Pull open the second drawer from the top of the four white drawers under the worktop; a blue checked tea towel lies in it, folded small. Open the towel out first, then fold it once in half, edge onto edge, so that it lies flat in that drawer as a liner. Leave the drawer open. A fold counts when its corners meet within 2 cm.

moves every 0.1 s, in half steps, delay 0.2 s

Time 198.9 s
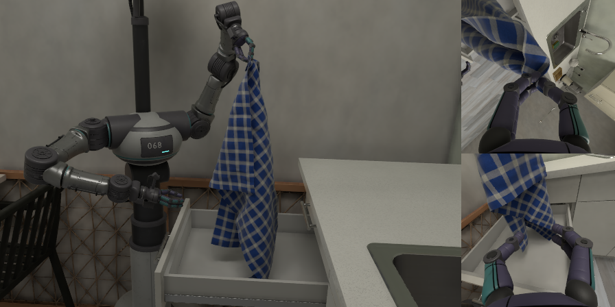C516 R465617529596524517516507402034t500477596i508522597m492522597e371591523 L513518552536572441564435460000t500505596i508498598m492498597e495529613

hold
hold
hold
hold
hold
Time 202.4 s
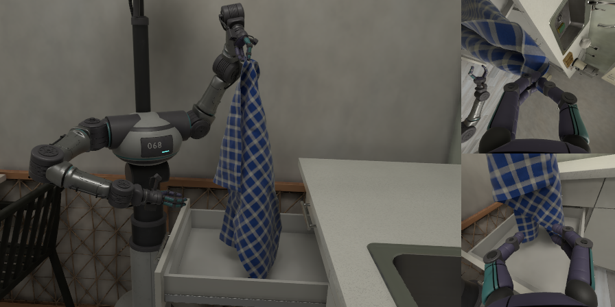C516 R466616529587522543544504410034t500477596i508522597m492522597e378589520 L511518554522571433543431441000t500505596i508498598m492498597e500531618

R506496498499472496500 L493500509503536490500
R504496499499478496500 L495502509503536490500
R502498499499486498500 L494502507502536488500
L494500507501534487500
R500500500500498500500 L496500506500534485500
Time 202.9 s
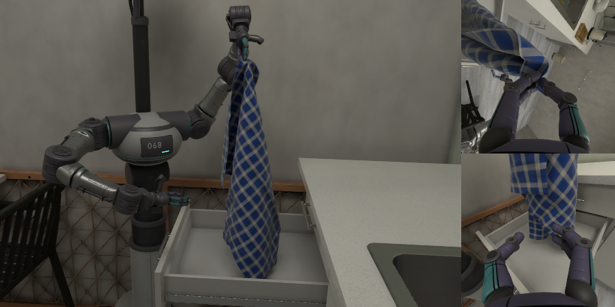C516 R468615528574521564565500424034t500477596i508522597m492522597e387589519 L510519556505571430514430430000t500505596i508498597m492498597e504533618

L496500506500534483500
L498500505500532483500
L497502503501530480500
L496502501498530479500
L499500503497530477500
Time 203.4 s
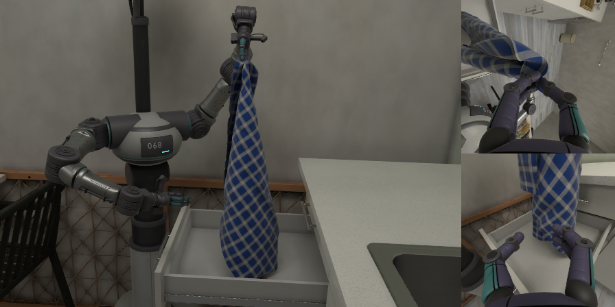C516 R468615528573521565566501425034t500477596i508522597m492522597e387589519 L508519557493572431477431431000t500505596i508498597m492498597e505534617

L499500503497530475500
L498500501497528475500
L498500501497528477500
L499500503497528477500
L499500503497528475500
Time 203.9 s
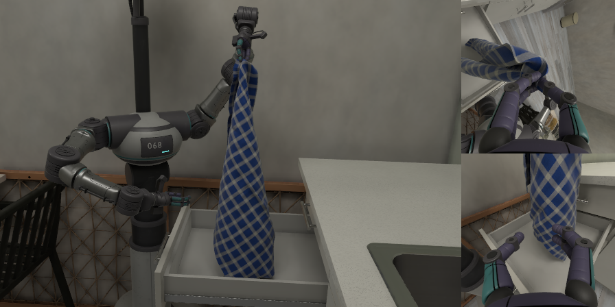C516 R468615528573521565566501425034t500477596i508522597m492522597e387589519 L508519558490572431448437442000t500505596i508498597m492498597e506535617

L499500503497528475500
L498500501497530477500
L498500501497530477500
L498500501497528475500
L499500503497528475500
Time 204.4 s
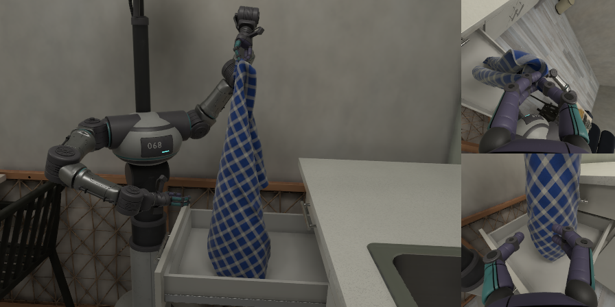C516 R468615528573521565566501425034t500477596i508522597m492522597e387589519 L508520558486573433422450462000t500504596i508498597m492498597e506535616

L499500503497528477500
L499500503497528477500
L498500501496526480500
L498500501498520484500
L500500500500512489500
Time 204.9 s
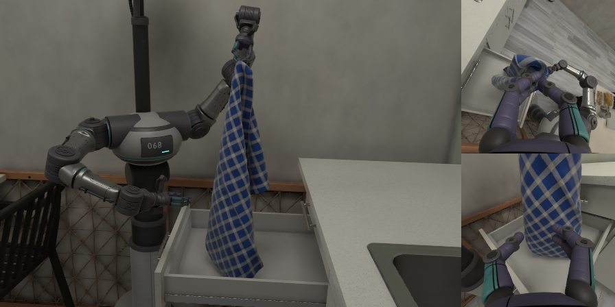C516 R468615528573521565566501425034t500477596i508522597m492522597e387589519 L508520558485574434406469486000t500504596i508498597m492498597e506536615

L500500500500506496500
L498500501499502498500
L499498503
hold
hold
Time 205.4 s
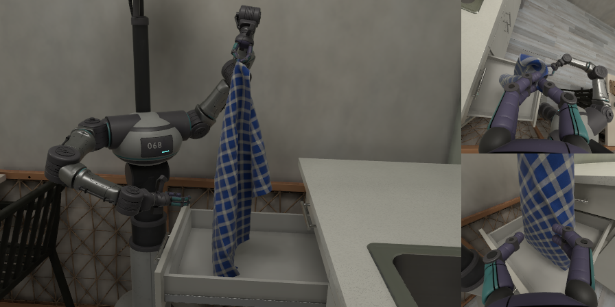C516 R468615528573521565566501425034t500477596i508522597m492522597e387589519 L507520558485574435403475495000t500504596i508498597m492498597e506536614

L500500500
hold
hold
hold
hold
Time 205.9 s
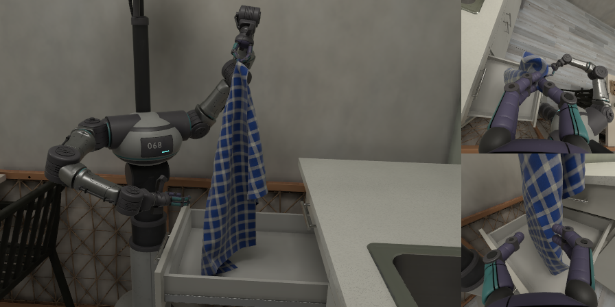C516 R468615528573521565566501425034t500477596i508522597m492522597e387589519 L507520558485574435403475494000t500504596i508498597m492498597e506536614

hold
hold
hold
hold
hold
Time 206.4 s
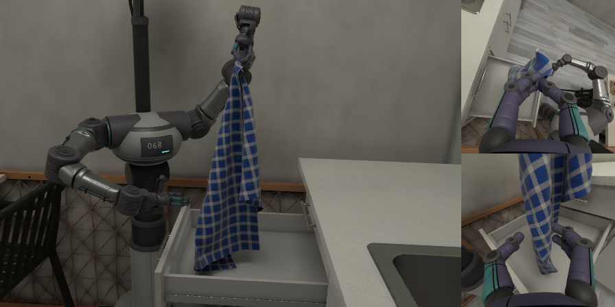C516 R468615528573521565566501425034t500477596i508522597m492522597e387589519 L507520558485574435403475494000t500504596i508498597m492498597e506536614

hold
hold
hold
hold
hold
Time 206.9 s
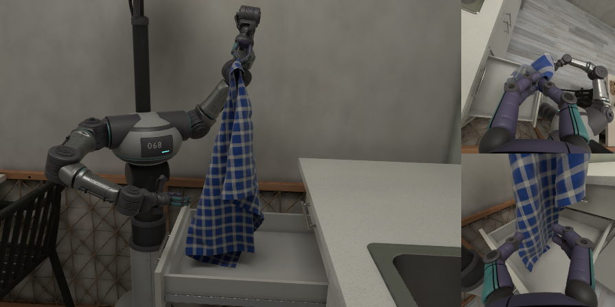C516 R468615528573521565566501425034t500477596i508522597m492522597e387589519 L507520558485574435403475494000t500504596i508498597m492498597e506536614

hold
hold
hold
hold
hold
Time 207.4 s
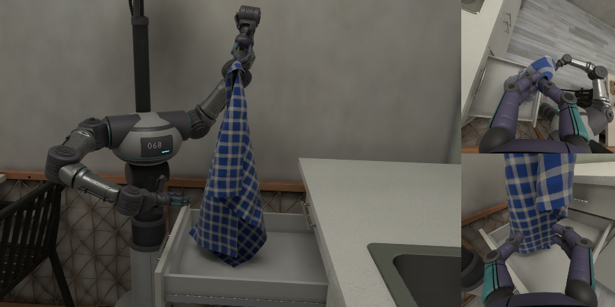C516 R468615528573521565566501425034t500477596i508522597m492522597e387589519 L507520558485574435403475494000t500504596i508498597m492498597e506536614

hold
hold
hold
hold
hold
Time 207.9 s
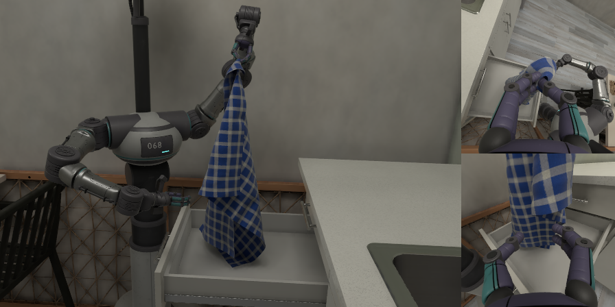C516 R468615528573521565566501425034t500477596i508522597m492522597e387589519 L507520558485574435403475494000t500504596i508498597m492498597e506536614

hold
hold
hold
hold
hold
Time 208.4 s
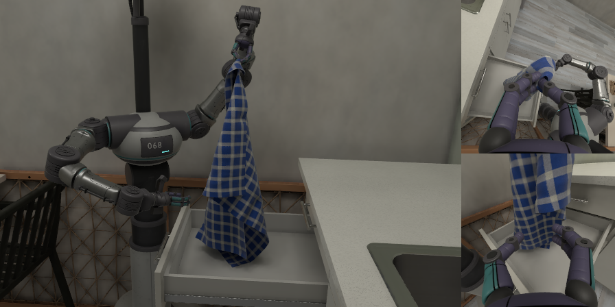C516 R468615528573521565566501425034t500477596i508522597m492522597e387589519 L507520558485574435403475494000t500504596i508498597m492498597e506536614

hold
hold
hold
hold
hold
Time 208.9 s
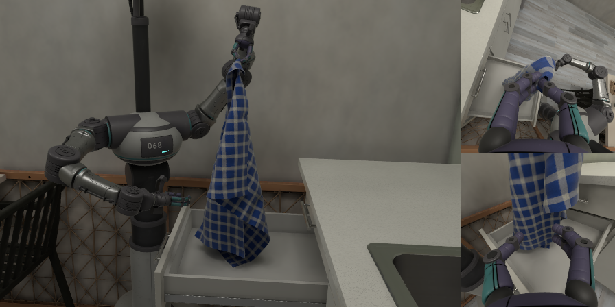C516 R468615528573521565566501425034t500477596i508522597m492522597e387589519 L507520558485574435403475494000t500504596i508498597m492498597e506536614

hold
hold
hold
hold
hold
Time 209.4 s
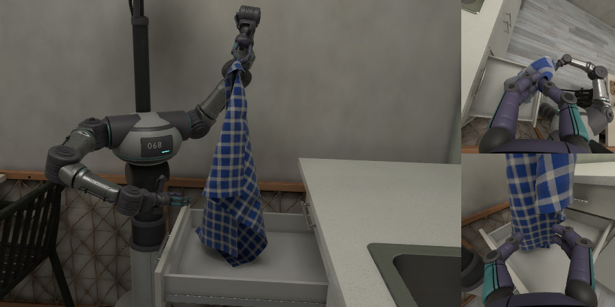C516 R468615528573521565566501425034t500477596i508522597m492522597e387589519 L507520558485574435403475494000t500504596i508498597m492498597e506536614

hold
hold
hold
hold
hold
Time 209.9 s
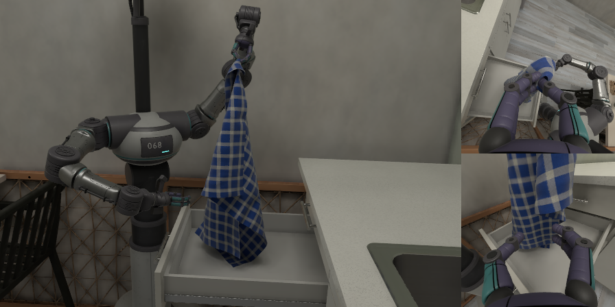C516 R468615528573521565566501425034t500477596i508522597m492522597e387589519 L507520558485574435403475494000t500504596i508498597m492498597e506536614

hold
hold
hold
hold
hold
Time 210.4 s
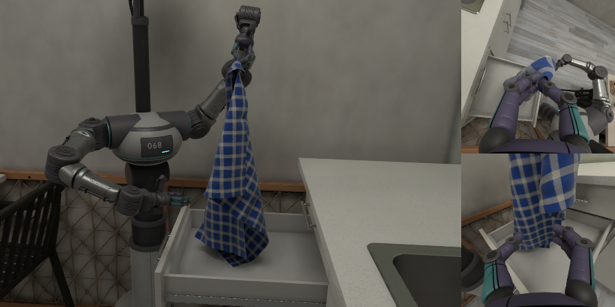C516 R468615528573521565566501425034t500477596i508522597m492522597e387589519 L507520558485574435403475494000t500504596i508498597m492498597e506536614

hold
hold
hold
hold
hold
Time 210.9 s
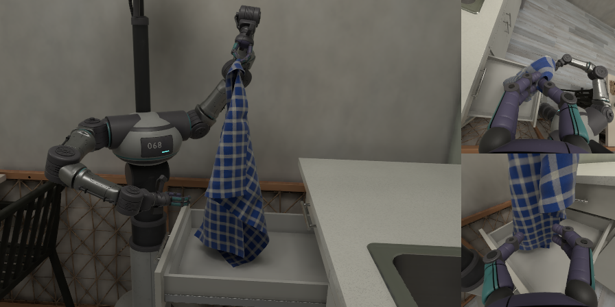C516 R468615528573521565566501425034t500477596i508522597m492522597e387589519 L507520558485574435403475494000t500504596i508498597m492498597e506536614

hold
hold
hold
hold
hold
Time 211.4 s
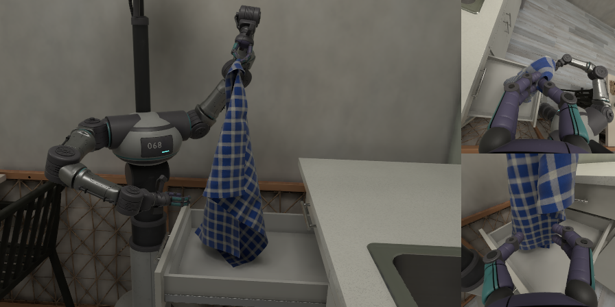C516 R468615528573521565566501425034t500477596i508522597m492522597e387589519 L507520558485574435403475494000t500504596i508498597m492498597e506536614

hold
hold
L498498501501496504500
L498498501502492510500
L499500503504486516500
L499500503506482519500
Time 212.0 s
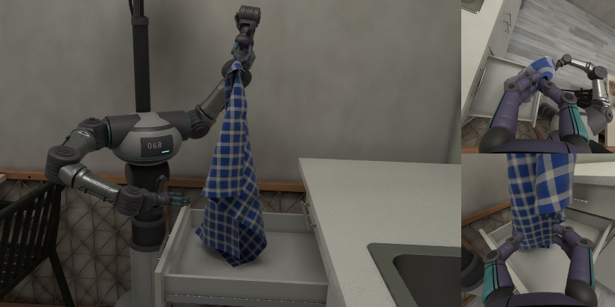C516 R468615528573521565566501425034t500477596i508522597m492522597e387589519 L507520558484574435404472491000t500504596i508498597m492498597e506535614

L499500503506478521500
L498500501508476525500
L498498501508476525500
L497498503506476526500
L497500503506476526500
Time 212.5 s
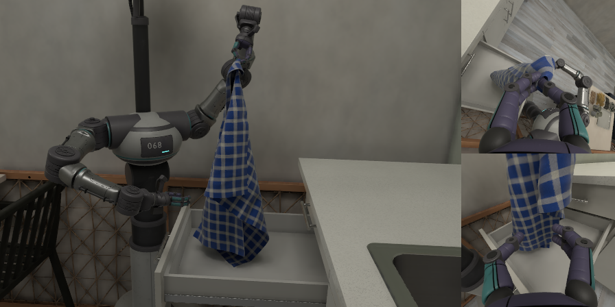C516 R468615528573521565566501425034t500477596i508522597m492522597e387589519 L507520559482575436415456473000t500504596i508498597m492498597e505535614

L499500503508476525500
L498498501508476525500
L496498501508476525500
L497500503508476525500
L499500503506476526500
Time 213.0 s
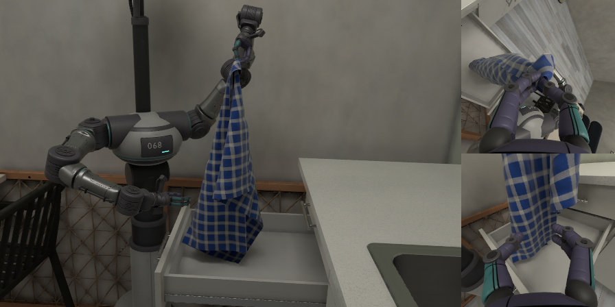C516 R468615528573521565566501425034t500477596i508522597m492522597e387589519 L506520559479574437436441452000t500504596i508498597m492498597e505535614

L499500503506476526500
L499500503508476525500
L496504501508476525500
L496510501510476524500
L499518503512476523500
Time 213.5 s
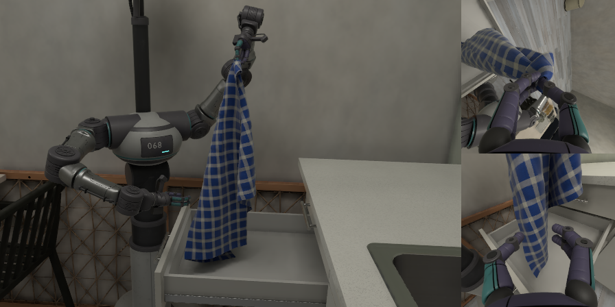C516 R468615528573521565566501425034t500477596i508522597m492522597e387589519 L506521560475573437467432434000t500504596i508498598m492498597e507536615

L498524501512476525500e514508520
L498526501512478523500
L498522501511480522500
L498516501507486517500
L498512501504490511500
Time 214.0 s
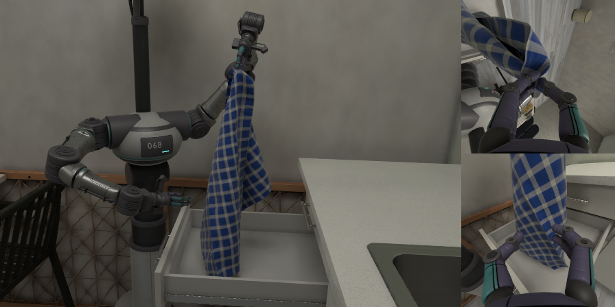C516 R468615528573521565566501425034t500477596i508522597m492522597e387589519 L505526560473574439495436424000t500505596i508497598m492498597e510538620

hold
hold
hold
hold
hold
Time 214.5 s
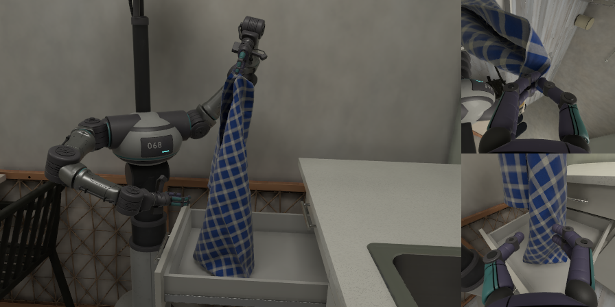C516 R468615528573521565566501425034t500477596i508522597m492522597e387589519 L505528560471574440504438422000t500505596i508497598m492498597e511539621

hold
hold
hold
hold
hold
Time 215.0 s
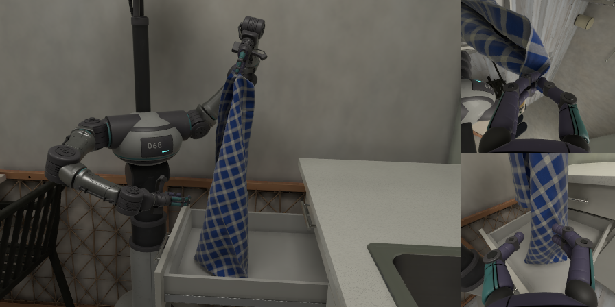C516 R468615528573521565566501425034t500477596i508522597m492522597e387589519 L505528560471574440504438422000t500505596i508497598m492498597e511539621

hold
hold
hold
hold
hold
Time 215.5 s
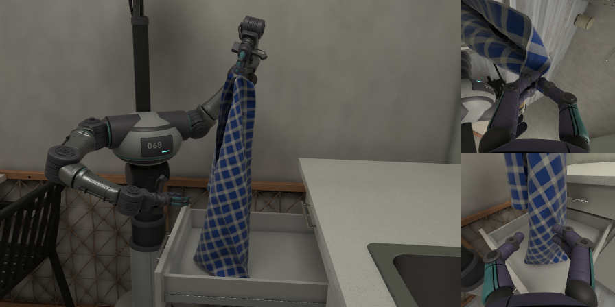C516 R468615528573521565566501425034t500477596i508522597m492522597e387589519 L505528560471574440504438422000t500505596i508497598m492498597e511539621

hold
hold
hold
hold
hold
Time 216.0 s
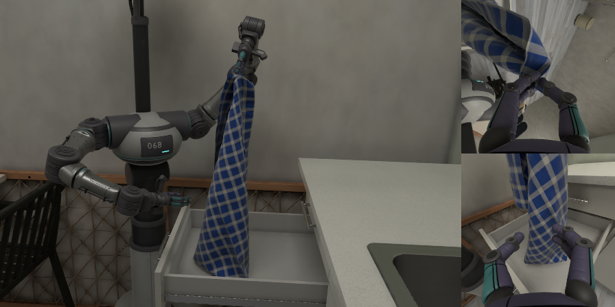C516 R468615528573521565566501425034t500477596i508522597m492522597e387589519 L505528560471574440504438422000t500505596i508497598m492498597e511539621

hold
hold
hold
hold
hold
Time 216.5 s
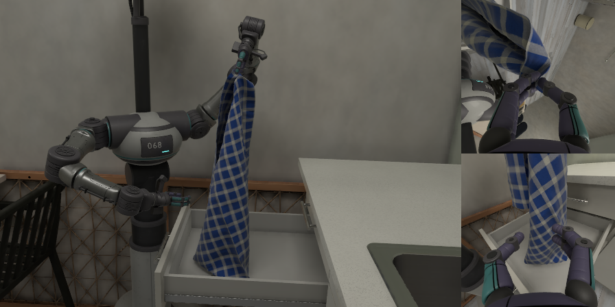C516 R468615528573521565566501425034t500477596i508522597m492522597e387589519 L505528560471574440504438422000t500505596i508497598m492498597e511539621

hold
hold
hold
hold
hold
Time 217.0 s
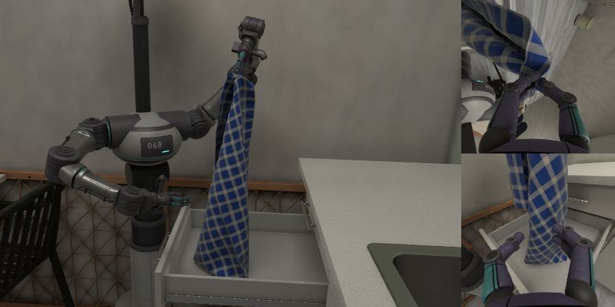C516 R468615528573521565566501425034t500477596i508522597m492522597e387589519 L505528560471574440504438422000t500505596i508497598m492498597e511539621

hold
hold
hold
hold
hold
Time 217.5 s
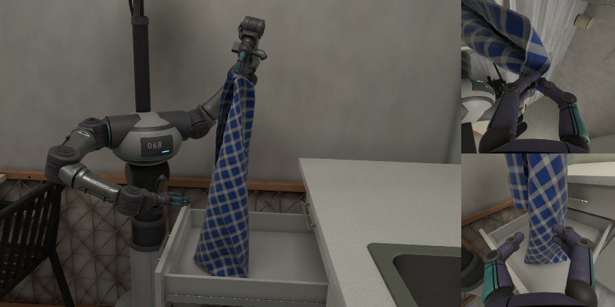C516 R468615528573521565566501425034t500477596i508522597m492522597e387589519 L505528560471574440504438422000t500505596i508497598m492498597e511539621

hold
L499504503499504496500
L497512503497508493500
L495520509496516489500
L492528512492522486500e524526516
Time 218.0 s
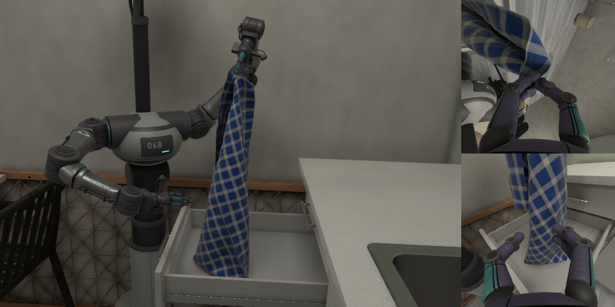C516 R468615528573521565566501425034t500477596i508522597m492522597e387589519 L505530560471575440498437423000t500505596i508497598m492498597e512540622

L491532514491524482500e526530517
L491530514490526480500
L490524517489526478500
L487518522490526480500
L486512525490528480500
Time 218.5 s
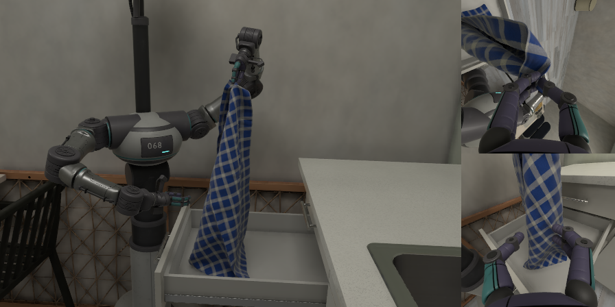C516 R468615528573521565566501425034t500477596i508522597m492522597e387589519 L502538565470574440469433432000t500505596i508498598m492498597e518547627

L487510527490528480500
L487508527490526480500
L486508525490526480500
L486508525490526480500
L487506522491524482500
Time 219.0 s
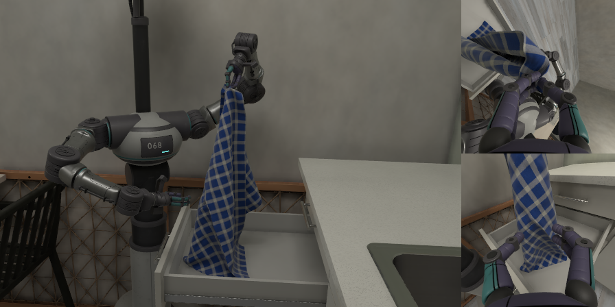C516 R468615528573521565566501425034t500477596i508522597m492522597e387589519 L499540571469574441444435448000t500504596i508498598m492498597e520551632

L491504516493518488500
L494504511497512493500
L496502506499506496500
L499500503
hold
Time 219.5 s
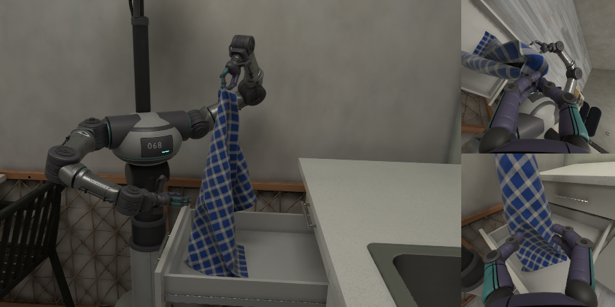C516 R468615528573521565566501425034t500477596i508522597m492522597e387589519 L497542575468574441431439461000t500504596i508498598m492498597e521553634

hold
hold
hold
hold
hold
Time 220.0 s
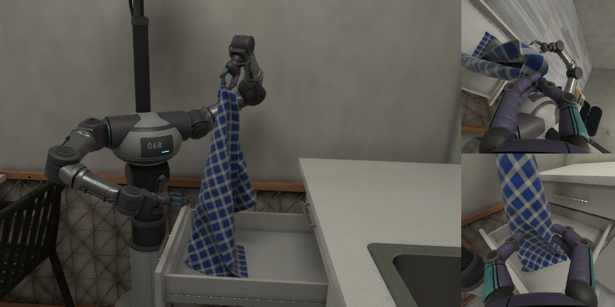C516 R468615528573521565566501425034t500477596i508522597m492522597e387589519 L497542575468574441431439461000t500504596i508498598m492498597e521553634

hold
hold
hold
hold
hold
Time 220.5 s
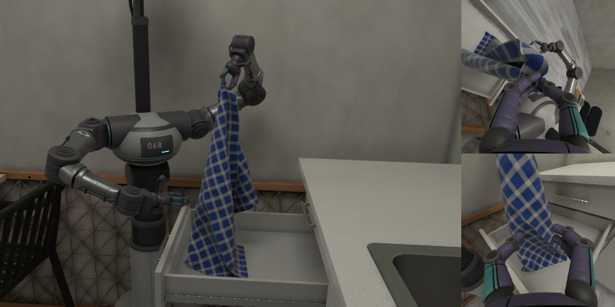C516 R468615528573521565566501425034t500477596i508522597m492522597e387589519 L497542575468574441431439461000t500504596i508498598m492498597e521553634

hold
hold
hold
hold
hold
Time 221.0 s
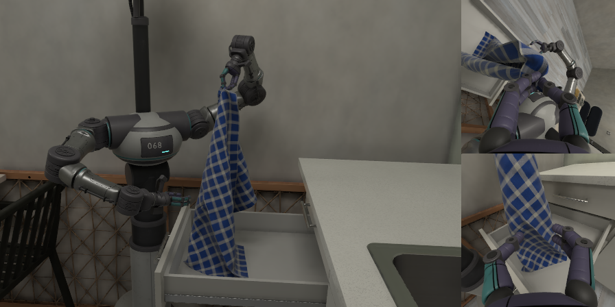C516 R468615528573521565566501425034t500477596i508522597m492522597e387589519 L497542575468574441431439461000t500504596i508498598m492498597e521553634

hold
hold
hold
hold
hold
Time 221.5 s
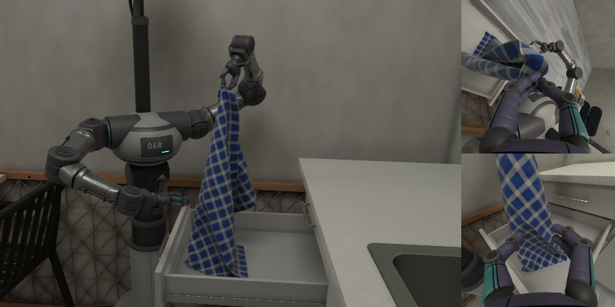C516 R468615528573521565566501425034t500477596i508522597m492522597e387589519 L497542575468574441431439461000t500504596i508498598m492498597e521553634

hold
hold
hold
hold
R495504515500504500500t500501500i500498500m500498500 L500498500501496502500
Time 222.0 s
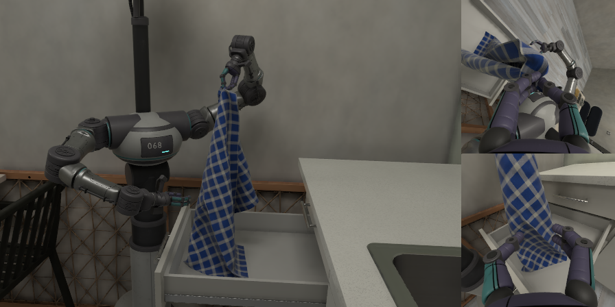C516 R468615528573521565566501425034t500477596i508522597m492522597e387589519 L497542575468574441431439461000t500504596i508498598m492498597e521553634

R491510532499510498500t500504499i500497499m500497499 L501498502503490507500
R485516553499518498500t500514496i500489497m500489497 L501498502507484512500
R481522570502524499500t500502500i500499500m500499500 L501498502509478516500
R482526578502526499500 L501498504510474520500
R490528582501526497500 L503498503511472522500
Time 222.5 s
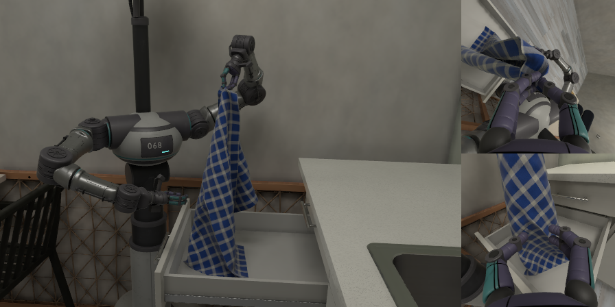C516 R465619539581520555557500418019t500485594i508515596m492515596e378591521 L497541575469574441441436451000t500504596i508498598m492498597e521552635

R497528583499524498500 L503498503510474520500e504504494
R503530583499522498500 L501498504509476518500
R509530581502520499500 L503498501508482514500
R511528575502520499500 L501498502506488509500
R510522558500516500500
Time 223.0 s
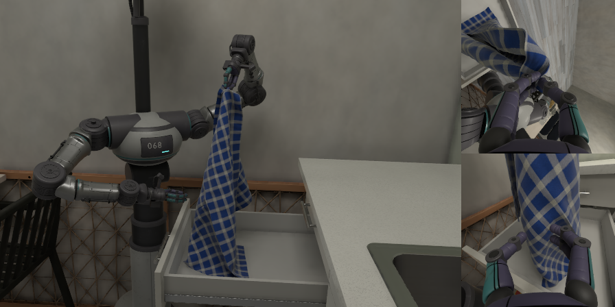C516 R465628563592518535536500407028t500481596i508519597m492519597e375607526 L498541576469574441467433433000t500504596i508498598m492498597e521553634

R507514540500512500500 L500500500501498502500
R504508520
R500502506
hold
hold
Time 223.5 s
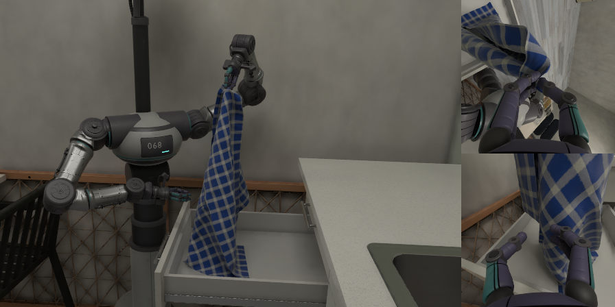C516 R467630570594518528529500404028t500481596i508519597m492519597e377618532 L498541576469575441469433432000t500504596i508498598m492498597e521553634

hold
hold
hold
hold
hold
